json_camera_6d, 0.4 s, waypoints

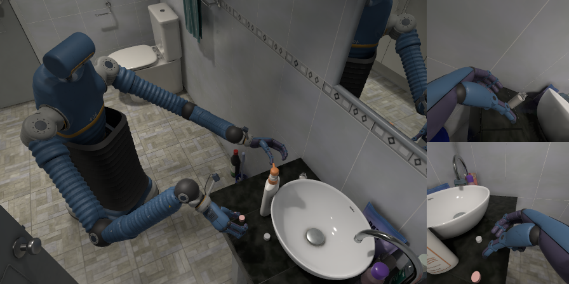R 98 287 1107, 68 30 67, 35 67 -65, 42, tips 15 13 144, 23 70 142, 7 70 142, -9 32 71. L 292 76 1362, 49 72 -50, -86 32 -39, 65, tips 15 -1 143, 23 -80 142, 6 -80 142, -10 -81 137. Camera 1867, -3 -69 -72
{"right": {"position": [0.098, 0.287, 1.107], "rotation": [0.643, -0.678, -0.356, 0.348, 0.673, -0.653], "gripper": 0.042, "thumb": [0.015, 0.013, 0.144], "index": [0.023, 0.070, 0.142], "middle": [0.007, 0.070, 0.142], "ring": [-0.009, 0.032, 0.071]}, "left": {"position": [0.292, 0.076, 1.362], "rotation": [0.122, -0.620, -0.775, -0.864, 0.318, -0.390], "gripper": 0.065, "thumb": [0.015, -0.001, 0.143], "index": [0.023, -0.080, 0.142], "middle": [0.006, -0.080, 0.142], "ring": [-0.010, -0.081, 0.137]}}

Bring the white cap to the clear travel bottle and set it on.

{"right": {"position": [0.145, 0.331, 1.093], "rotation": [0.739, -0.633, -0.231, 0.362, 0.662, -0.656], "gripper": 0.042, "thumb": [0.015, 0.013, 0.144], "index": [0.023, 0.070, 0.142], "middle": [0.007, 0.070, 0.142], "ring": [-0.009, 0.031, 0.071]}, "left": {"position": [0.339, 0.104, 1.359], "rotation": [0.014, -0.641, -0.768, -0.852, 0.394, -0.345], "gripper": 0.060, "thumb": [0.015, -0.005, 0.144], "index": [0.023, -0.077, 0.142], "middle": [0.006, -0.078, 0.142], "ring": [-0.010, -0.081, 0.137]}}
